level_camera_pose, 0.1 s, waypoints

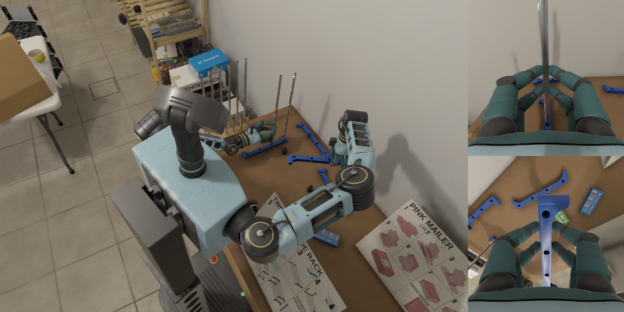R 382 1004 714, -1 100 0, -12 0 -99, 14, tips 19 -15 131, 19 15 131, -19 15 131, -19 -15 131. L 171 1135 989, 90 -1 44, 44 4 -90, 4, tips 19 9 131, 19 -11 131, -19 -9 131, -19 11 130. Base. Camera 1273, -1 81 59, 100 1 0
R596751428499600500488500401014t500500500i500500500m500500500r500500500 L543784497590499544544504410004t500500500i500500500m500500500r500500500 B500500500

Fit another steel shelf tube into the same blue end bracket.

R596751428500600500486500401001t500505499i500491497m500492497r500509497 L543786497590498544544504411000t500488495i500519490m500520489r500482491
